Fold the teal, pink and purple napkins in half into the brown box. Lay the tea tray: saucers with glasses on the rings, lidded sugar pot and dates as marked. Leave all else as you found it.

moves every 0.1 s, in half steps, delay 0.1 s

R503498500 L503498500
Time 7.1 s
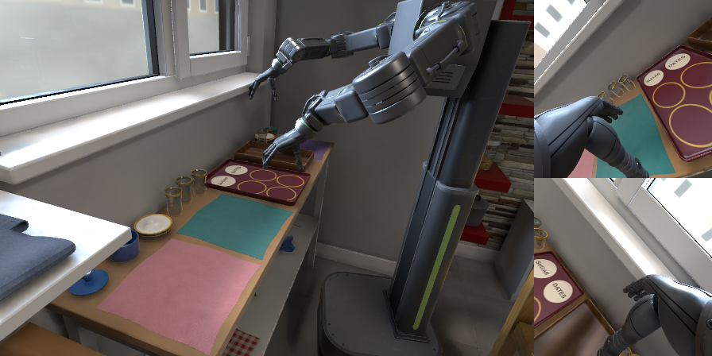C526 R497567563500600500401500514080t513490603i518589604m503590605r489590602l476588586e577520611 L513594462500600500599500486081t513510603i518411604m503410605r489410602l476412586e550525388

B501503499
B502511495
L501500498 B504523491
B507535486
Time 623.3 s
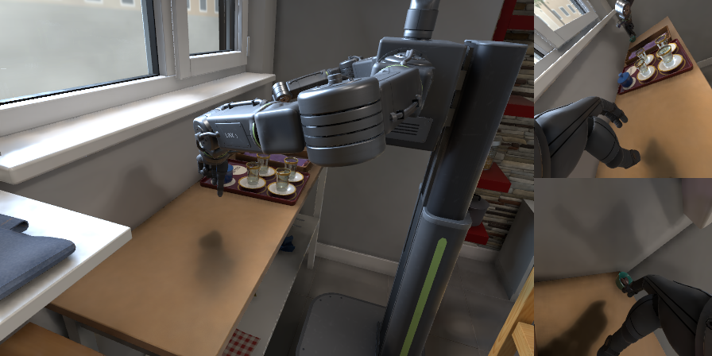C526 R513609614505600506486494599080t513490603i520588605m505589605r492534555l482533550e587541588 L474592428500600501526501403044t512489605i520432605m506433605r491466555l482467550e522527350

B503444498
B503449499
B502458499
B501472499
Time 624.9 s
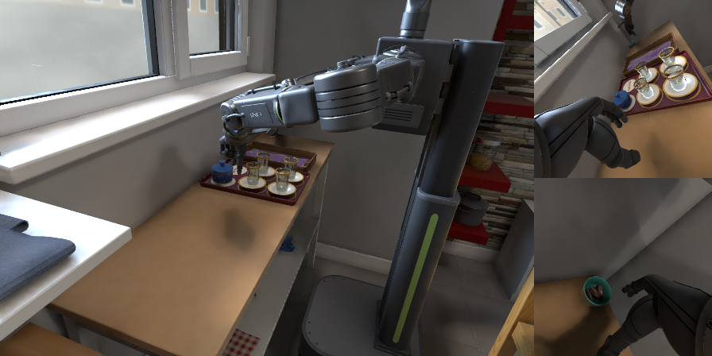C526 R521609638505600506487495599080t513490603i520588605m505589605r492534555l482533550e594541611 L481592453500600501525501403044t512489605i520432605m506433605r491466555l482467550e529527374

R498504506
R491510511500500503500
R481518521501500506500
R474526530501500508500
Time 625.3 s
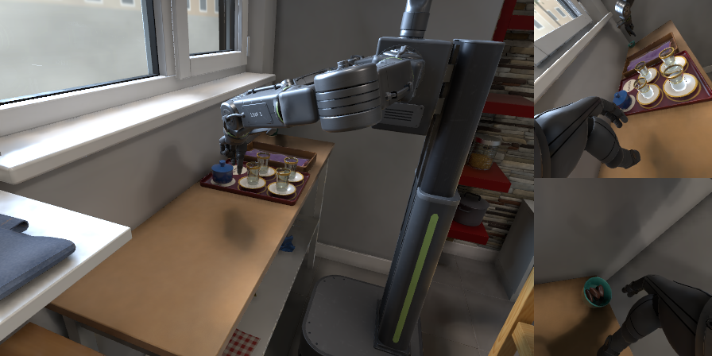C526 R520610639504600506487495599080t513490603i520588605m505589605r492534555l482533550e593542610 L481592453500600501525501403044t512489605i520432605m506433605r491466555l482467550e529527374

R470530535501498511500
R468532538501498511500
R469530537501498511500
R470530535
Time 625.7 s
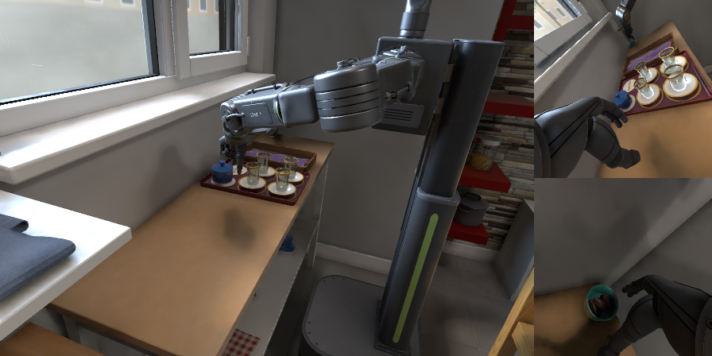C526 R514615645499600506487494599080t513490603i520588605m505589605r492534555l482533550e589545609 L481592453500600501525501403044t512489605i520432605m506433605r491466555l482467550e529527374

R474528530499500507500
R478526526501500506500
R482522519
R487518513
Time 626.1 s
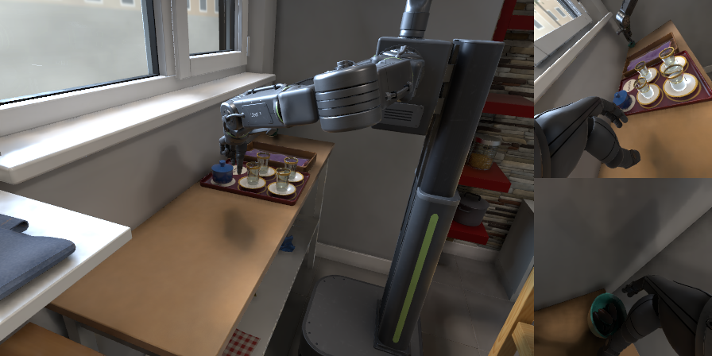C526 R510620649496600506487494599080t513490603i520588605m505589605r492534555l482533550e584548606 L481592453500600501525501403044t512489605i520432605m506433605r491466555l482467550e529527374

hold
hold
hold
hold
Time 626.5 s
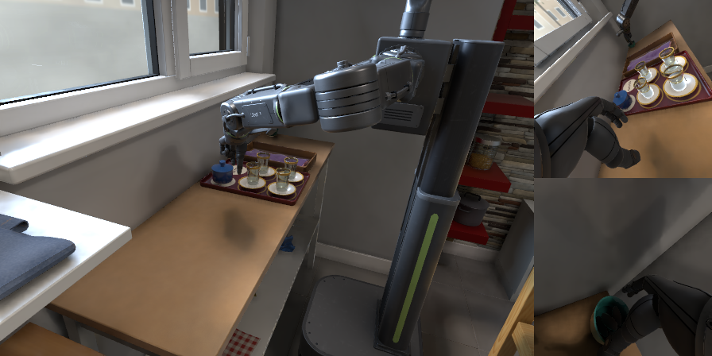C526 R509621650495600506487493599080t513490603i520588605m505589605r492534555l482533550e582549605 L481592453500600501525501403044t512489605i520432605m506433605r491466555l482467550e529527374

hold
R500500500
R500502500
R503506500
R503510500
R503512500
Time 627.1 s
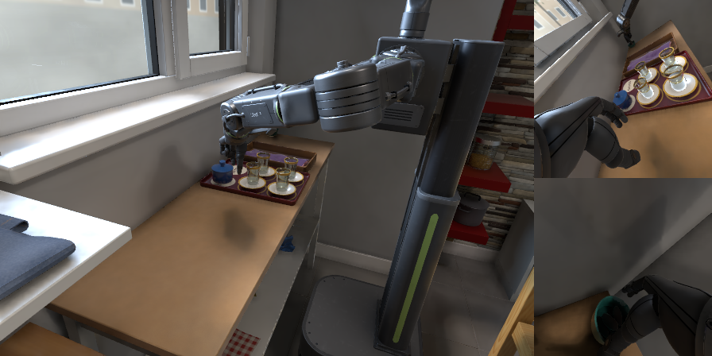C526 R509622650495600506487493599080t513490603i520588605m505589605r492534555l482533550e582549605 L481592453500600501525501403044t512489605i520432605m506433605r491466555l482467550e529527374

R503514500
R501514498
R501516498
R503516500
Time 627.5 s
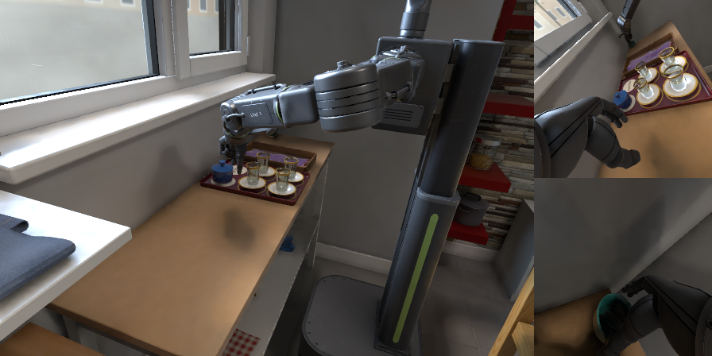C526 R509625650495600506487493599080t513490603i520588605m505589605r492534555l482533550e581551604 L481592453500600501525501403044t512489605i520432605m506433605r491466555l482467550e529527374

R503514500
R503510500501500498500
R503506500
hold
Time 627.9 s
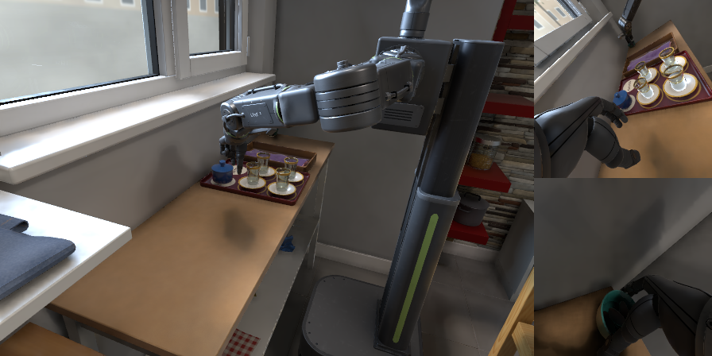C526 R509626650496600507487493599080t513490603i520588605m505589605r492534555l482533550e580552604 L481592453500600501525501403044t512489605i520432605m506433605r491466555l482467550e529527374

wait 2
R501500498
R501502498
Rt500504501i500497500m500497500
Rt500506501i500495500m500495500
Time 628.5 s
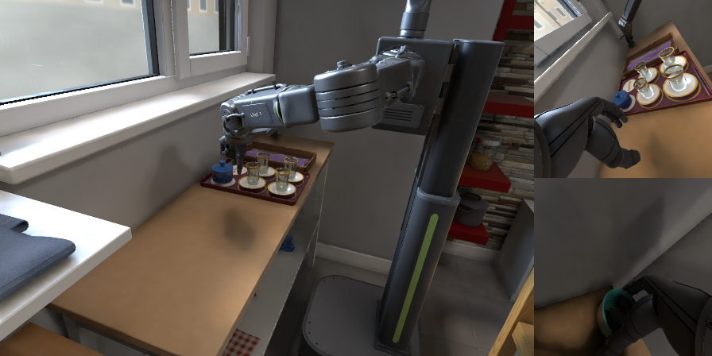C526 R509627650496600507487493599080t513490603i520587605m505589605r492534555l482533550e580552603 L481592453500600501525501403044t512489605i520432605m506433605r491466555l482467550e529527374

Rt500502501i500498500m500495500
Rt500502501i500502500m500495500
Rm500495500
Rm500495500
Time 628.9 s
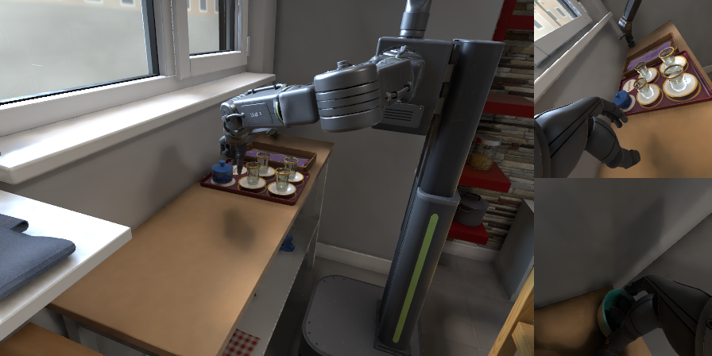C526 R509627650496600507487493599080t512491604i520586605m505582605r492534555l482533550e580552603 L481592453500600501525501403044t512489605i520432605m506433605r491466555l482467550e529527374

R503500500m500495500
Rm500495500
Rm500495500
Rm500495500
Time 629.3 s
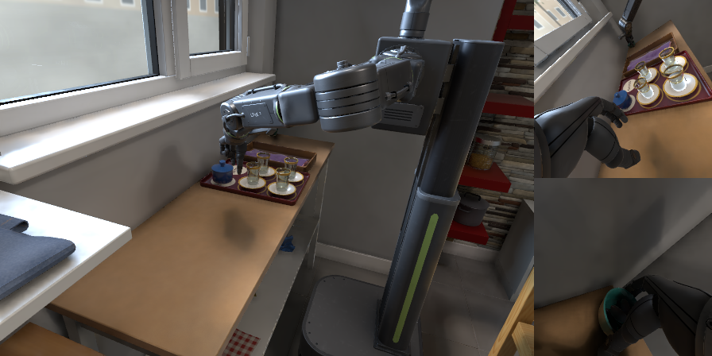C526 R509627650496600507487493599077t512492604i520587605m505576605r492534555l482533550e580552603 L481592453500600501525501403044t512489605i520432605m506433605r491466555l482467550e529527374

Rm500495500
Rt500506502i500497501m500499500
Rt500512503i500494502m500497500r499500498l500501499
Rt500518503i500491502m500494499l500500498
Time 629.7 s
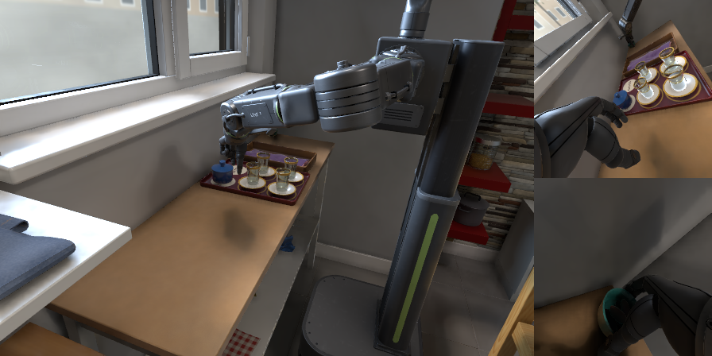C526 R509627650496600507487493599073t513494605i520585606m505574605r492534555l482533550e580552603 L481592453500600501525501403044t512489605i520432605m506433605r491466555l482467550e529527374

Rm500492499r500500497l501500498
Rt500514502l501500498
Rt500511501m500491498r500500498l501500498
Ri499494501r500500498l500500498
hold
Rm500491499r500500498l500500498
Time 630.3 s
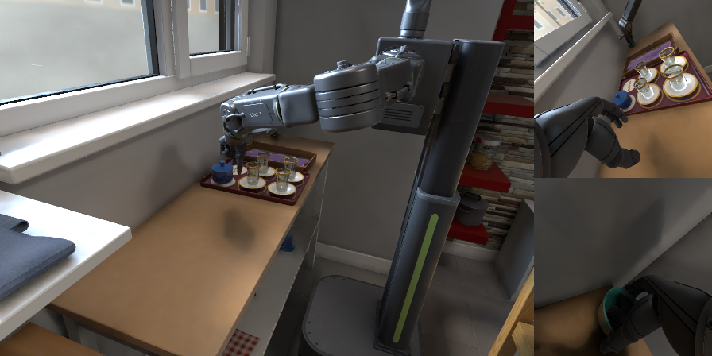C526 R509627650496600507487493599066t513499605i520582606m505573605r492534550l482533545e580552603 L481592453500600501525501403044t512489605i520432605m506433605r491466555l482467550e529527374

hold
Rt500510502r500500498l500501498
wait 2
R501496498i500496501m500492499r500501499l500501499
R501494498499500502500
R502488497
R504484495
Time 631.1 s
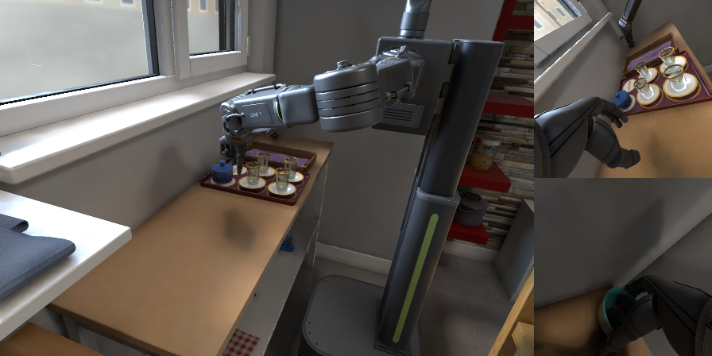C526 R509627650496600507487493599069t512497605i520583606m505574605r492534548l482535543e580552603 L481592453500600501525501403044t512489605i520432605m506433605r491466555l482467550e529527374

R506480489r499501499
R508478483
R507476478
R507478475
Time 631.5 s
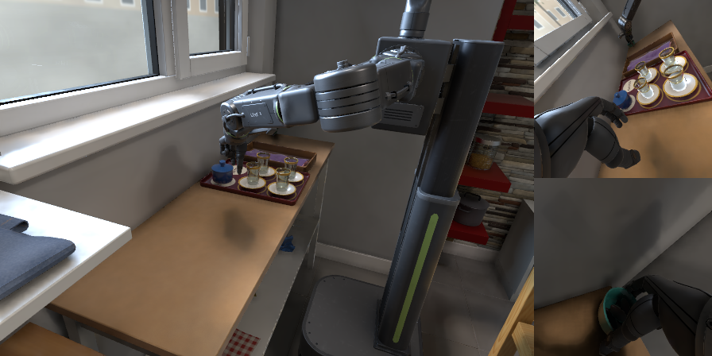C526 R510625649495600506487493599069t512497605i520583606m505574605r491535547l482535543e583550605 L481592453500600501525501403044t512489605i520432605m506433605r491466555l482467550e529527374

R506480476e508484509
R506484479
hold
hold
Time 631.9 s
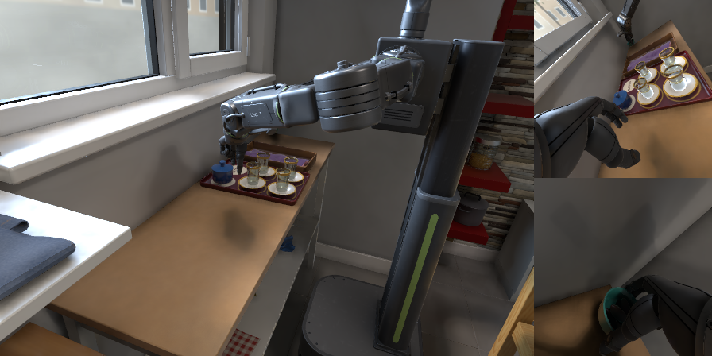C526 R510622645495600507486493599069t512497605i520583606m505574605r491535547l482535543e585548606 L481592453500600501525501403044t512489605i520432605m506433605r491466555l482467550e529528374

hold
hold
hold
R501496493
R501492486
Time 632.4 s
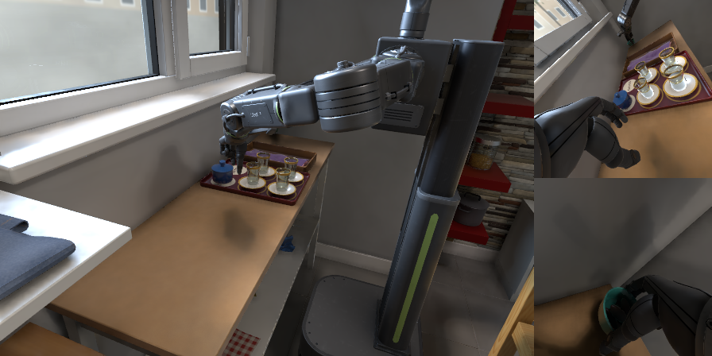C526 R511621645495600506487493599069t512497605i520583606m505574605r491535547l482535543e585548607 L481592453500600501525501403044t512489605i520432605m506433605r491466555l482467550e529528374

R499486472500498500500
R498480458500496500500
R496476444500494500500t500511501m501491499r500501500
R496472434500494500500
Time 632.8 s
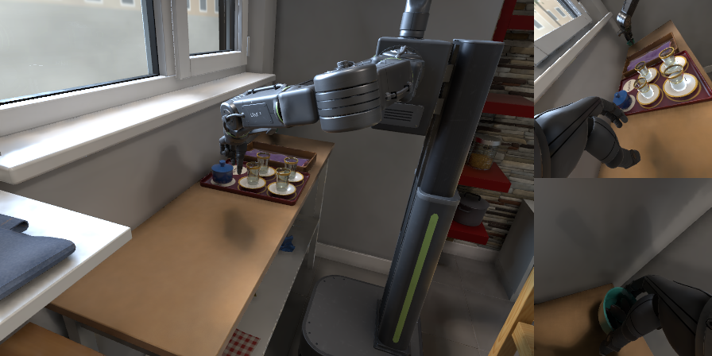C526 R510619638495600506485493599068t513498605i520583606m505574605r491536547l482535543e586547607 L481592453500600501525501403044t512489605i520432605m506433605r491466555l482467550e529528374

R495470428500494500500
R495468425500494500500
R493468424500494500500
R490470419498494499500
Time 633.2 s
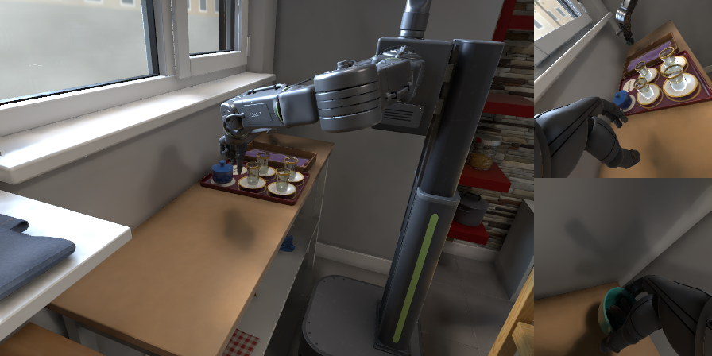C526 R509615628495600507482493598066t513499605i520582606m505574606r491536547l482535543e587546608 L481592453500600501525501403044t512489605i520432605m506433605r491466555l482467550e529528374

R486474413498492499500e478490496
R481480407498492499500e465482493
R476484400500492500500e455474490
R471488397500492500500e438462485
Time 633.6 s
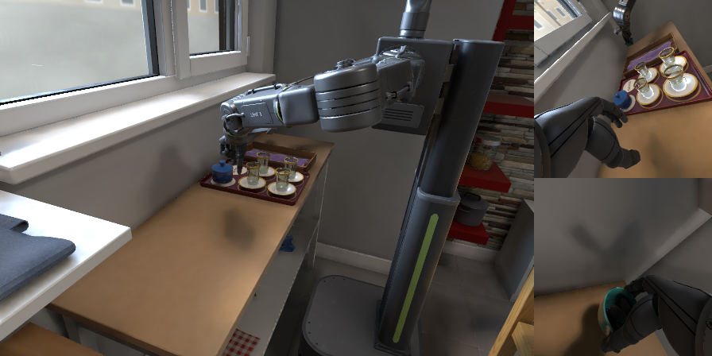C526 R506612615495600506478493597066t513499605i520582606m506574606r491536547l482535543e583544607 L481592453500600501525501403044t512489605i520432605m506433605r491466555l482467550e529527374

R470490393500490500500e426456478
R470490393500492500500e418446472
R468490394500492500500e414446464
R468492394500492500500e416452458
